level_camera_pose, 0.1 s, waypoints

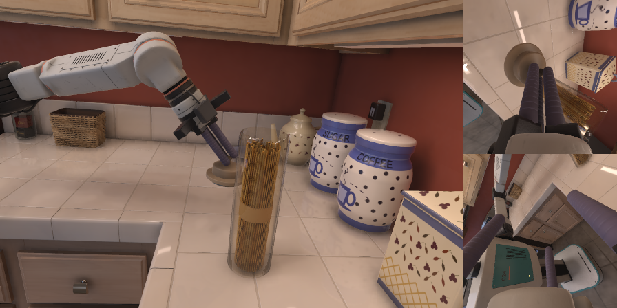R -172 115 15, -5 34 94, 100 5 3, 116. L 9 218 589, 62 79 6, 78 -62 7, 11. Camera 402, 3 34 94, 100 -8 0
R457529254495534594600505503116 L502555397562579506578438507011

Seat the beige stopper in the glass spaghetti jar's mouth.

L507532400564577508576436510000
